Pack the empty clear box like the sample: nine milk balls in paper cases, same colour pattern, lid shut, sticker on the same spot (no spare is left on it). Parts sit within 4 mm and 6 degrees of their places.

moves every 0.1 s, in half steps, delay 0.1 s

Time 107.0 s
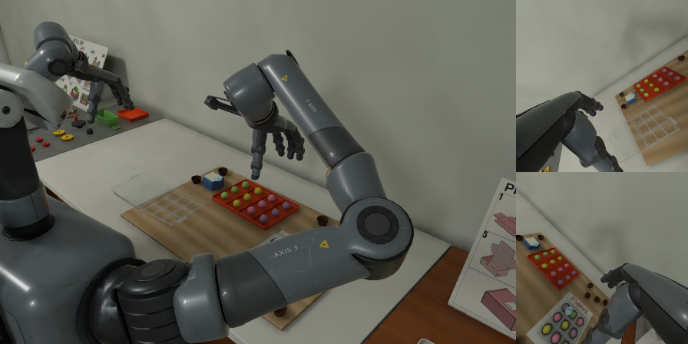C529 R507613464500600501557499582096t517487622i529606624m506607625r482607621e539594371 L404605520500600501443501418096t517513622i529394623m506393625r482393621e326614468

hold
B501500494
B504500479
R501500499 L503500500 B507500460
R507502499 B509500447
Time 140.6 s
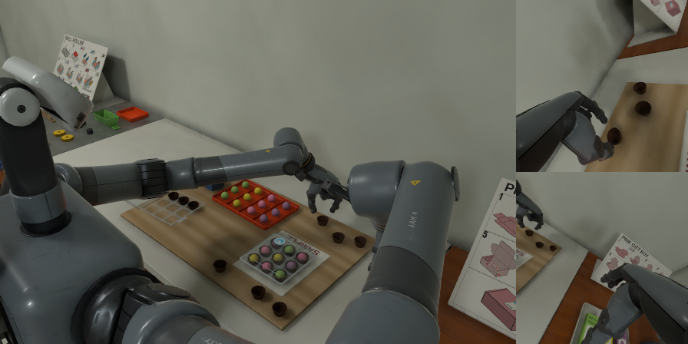C529 R559627398500600500580500559096t517487622i529606623m506607625r482607621e512581298 L544671507499600500403499475020t516479624i526428625m506456575r487460566e434635482

hold
hold
hold
hold
L500518497t501505500i501495500
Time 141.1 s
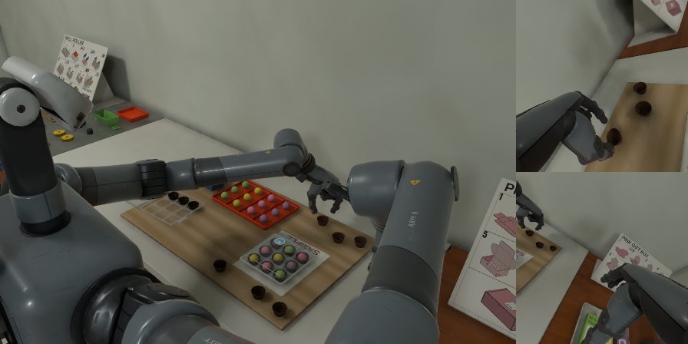C529 R559626398500600500580500559096t517487622i529606623m506607625r482607621e512581298 L544672507500600500403500475020t516479624i526428625m506456575r487460566e434635482

L499536496t501506500i501494500
L497534497
L499522499
L499510499
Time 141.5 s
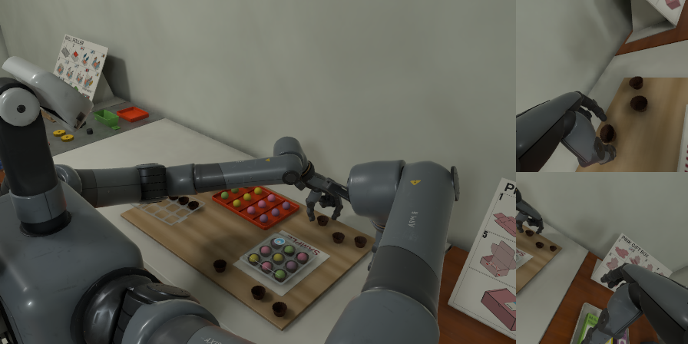C529 R559627398500600500580500559096t517487622i529606623m506607625r482607621e512581298 L544678507500600500403500475029t517485624i526423625m506456575r487460566e433638481

hold
L500500500
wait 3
Lt500493500i500505500
hold
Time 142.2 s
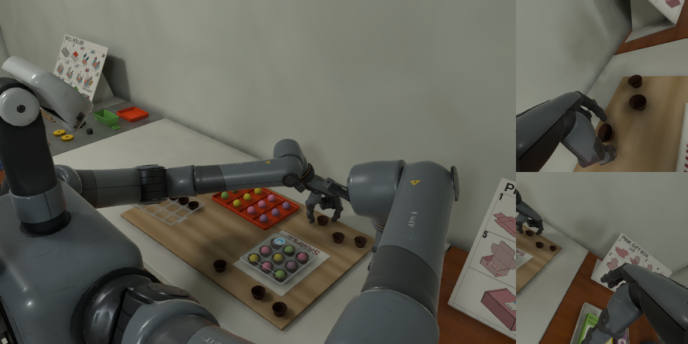C529 R559626398500600500580500559096t517487622i529606623m506607625r482607621e512581298 L544678506500600500403500475027t517484624i526423625m506456575r487460566e433638481

L499498501i500505500
Lt500495500i500505500
Li500505500
Lt500496500i500505500
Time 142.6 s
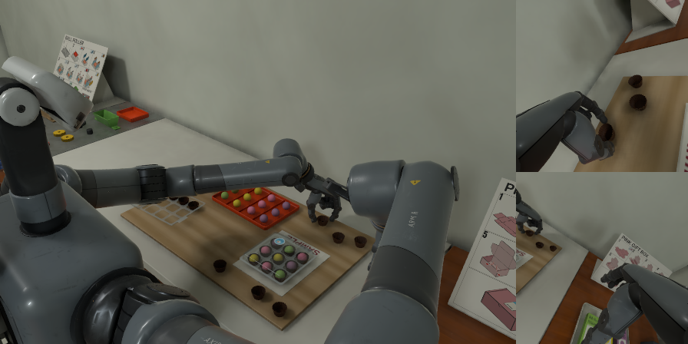C529 R559626398500600500580500559096t517487622i529606623m506607625r482607621e512581298 L544678507500600500403500475017t517477624i526430625m506456575r487460566e433638481

Lt500496500i500505500
Lt500497499i500503499
L497492500t500498499m500500498r500500498
L496476501
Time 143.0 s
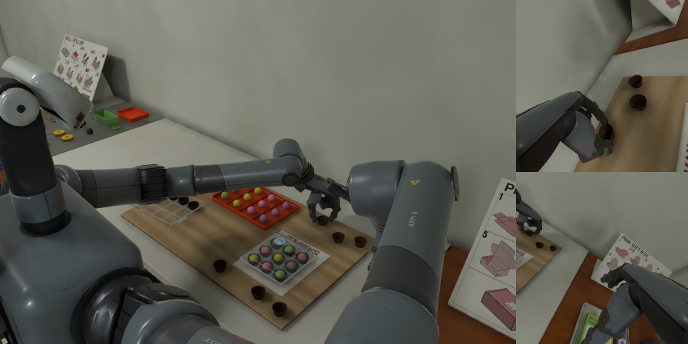C529 R559627398500600500580500559096t517487622i529606623m506607625r482607621e512581298 L544678507500600500403500475015t517476624i525432625m506456574r487460566e433638481

L484458504m500500497r500500497
L467442507
L442448512e446494536
L416468518
